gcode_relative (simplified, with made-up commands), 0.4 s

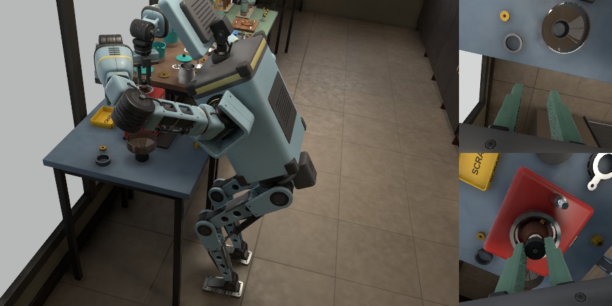R 444 -3 1020, 0 0 -100, -74 -67 0, 24. L 444 251 1055, 0 1 -100, -100 0 0, 32. Base. Camera -181 1442 1837, 14 -79 -59, -97 -23 9

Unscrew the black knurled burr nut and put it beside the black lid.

T1 G91 G1 X-0.1 Y0.1 Z0.4 A-0.2 B-0.4 C51.2 S0.0
